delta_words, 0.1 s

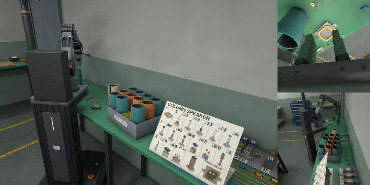R -584 425 1856, 0 100 0, 21 -1 -98, 34. Base. Camera 707, 1 36 93, 100 -2 0

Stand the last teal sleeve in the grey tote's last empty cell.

R left 46 down 2 away 43 ccw 3 B500500500
